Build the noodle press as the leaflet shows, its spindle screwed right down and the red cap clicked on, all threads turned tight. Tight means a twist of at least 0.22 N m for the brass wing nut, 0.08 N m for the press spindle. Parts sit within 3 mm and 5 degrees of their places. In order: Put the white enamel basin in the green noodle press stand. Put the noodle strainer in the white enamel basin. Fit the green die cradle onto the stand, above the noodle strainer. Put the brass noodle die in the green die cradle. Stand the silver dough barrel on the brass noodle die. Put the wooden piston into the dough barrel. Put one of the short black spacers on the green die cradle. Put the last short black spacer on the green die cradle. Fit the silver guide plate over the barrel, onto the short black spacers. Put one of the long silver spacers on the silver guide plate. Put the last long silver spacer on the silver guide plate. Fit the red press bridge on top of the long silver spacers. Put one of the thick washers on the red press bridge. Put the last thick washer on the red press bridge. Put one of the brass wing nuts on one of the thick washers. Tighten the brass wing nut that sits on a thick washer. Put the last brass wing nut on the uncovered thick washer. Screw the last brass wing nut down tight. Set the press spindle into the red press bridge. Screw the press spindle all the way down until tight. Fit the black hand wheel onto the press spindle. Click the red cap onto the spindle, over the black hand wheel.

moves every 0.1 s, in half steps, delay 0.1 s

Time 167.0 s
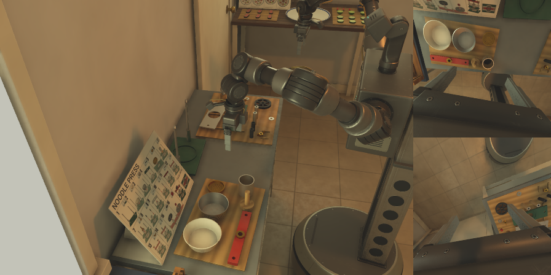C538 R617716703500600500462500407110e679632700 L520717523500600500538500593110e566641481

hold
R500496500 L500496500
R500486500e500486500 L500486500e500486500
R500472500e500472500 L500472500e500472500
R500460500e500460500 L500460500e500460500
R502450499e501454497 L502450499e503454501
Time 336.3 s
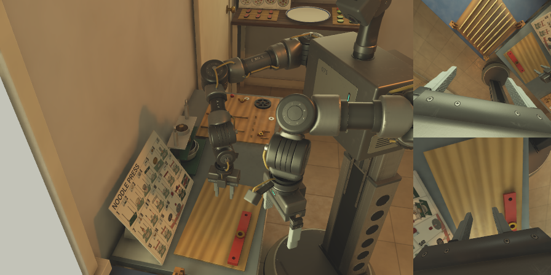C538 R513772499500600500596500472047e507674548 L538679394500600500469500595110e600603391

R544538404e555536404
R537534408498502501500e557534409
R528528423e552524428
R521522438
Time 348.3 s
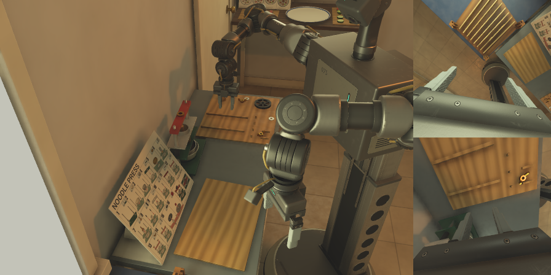C538 R523754630500600501596500472045e560662671 L538679394500600500469500595110e600603391

R593550552500504500500e596516531
R593550552500504500500
R592550550500506500500
R594550549500506500497e589494515
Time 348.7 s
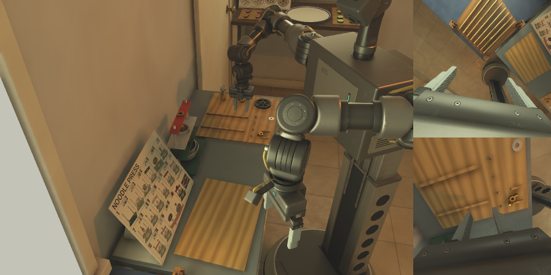C538 R541765640500600501595500469045e579665676 L538679394500600500469500595110e600603391

R594552549
R594552549498504501500
R592552548498504501500e591504501
R589552547500504500500
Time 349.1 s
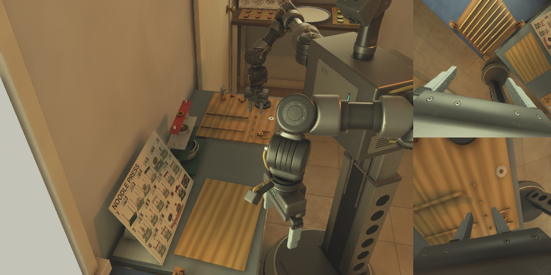C538 R560775650500600500594500466042e596663678 L538679394500600500469500595110e600603391

R582552541500504500500
R572548536e560512494
R555536532501502502500e579530487
R538526522e600556476
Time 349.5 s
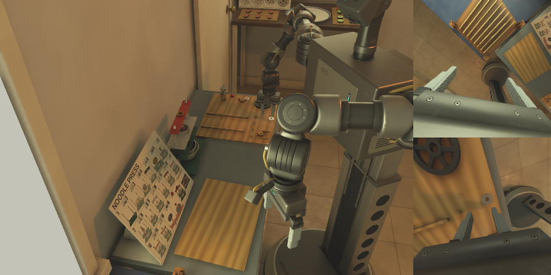C538 R575785658500600500594500465042e610667676 L538679394500600500470500595110e600603390

R525518510500502500500e576550479
R514510503e532528488
R505504502
hold
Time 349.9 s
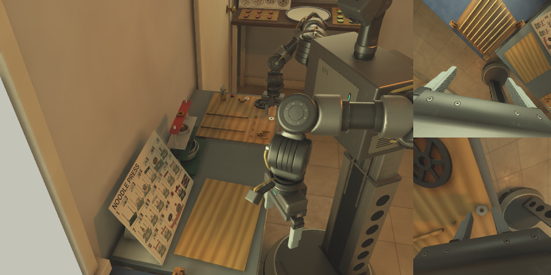C538 R578787659500600500593500464042e620673673 L538679394500600500469500595110e600603391

hold
hold
hold
R501508502e512520493
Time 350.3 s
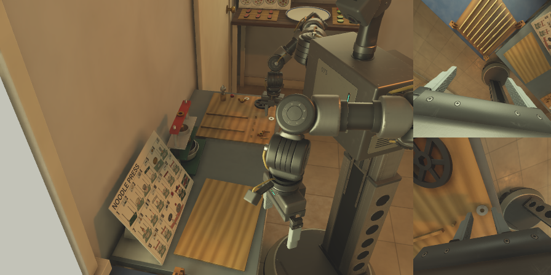C538 R578787659500600500593500464042e620673673 L538679394500600500469500595110e600603391

R498518501e522542485
R498522501e527550481
R500520500e521540483
Re511524489
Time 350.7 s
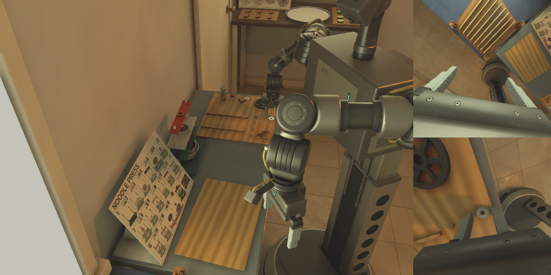C538 R578791659500600500593500464042e624682670 L538679394500600500469500595110e600603391

R500504500
hold
hold
R499500498500500500460
R500500500500500500460
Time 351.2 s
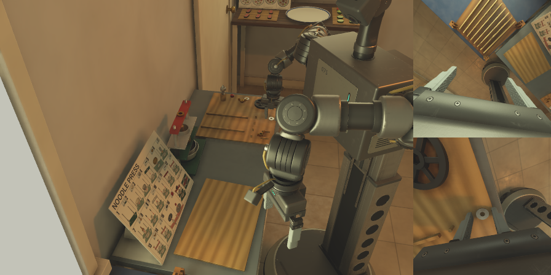C538 R578792659500600500593500464042e625683670 L538679394500600500469500595110e600603390

R500500500500500500460
R500500500500500500465
hold
hold
hold
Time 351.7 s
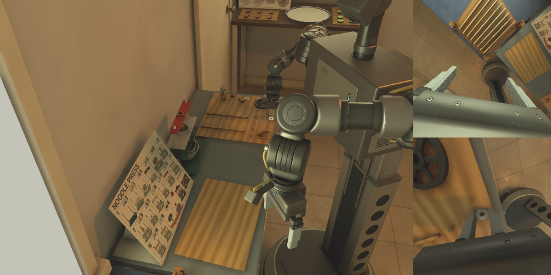C538 R578792659500600500593500464027e625683670 L538679394500600500469500595110e600603390

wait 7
R498496501
R498488501
R493474494
R487462488
R469450476
